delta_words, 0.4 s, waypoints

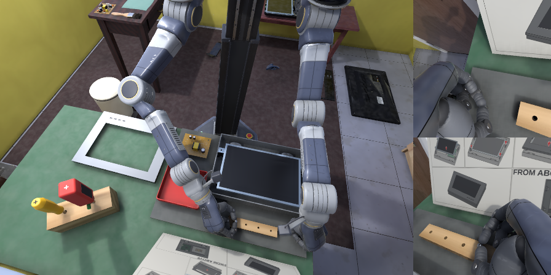R 99 705 106, 76 65 -4, -6 0 -100, 0, tips 17 35 106, 19 54 108, 6 44 66, -10 41 59, -22 40 54. L 279 715 77, -15 96 24, -51 -28 82, 0, tips 18 -38 107, 19 -52 108, 7 -44 67, -9 -41 59, -21 -40 54. Base. Camera 1576, 1 86 52, 100 -1 0

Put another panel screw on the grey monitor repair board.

R down 8 away 2 tipright 3t501503498i501497498m500500500r500500500l500500500 L down 8t501496497i500504497m500500500r500500500l500500500 B500500500
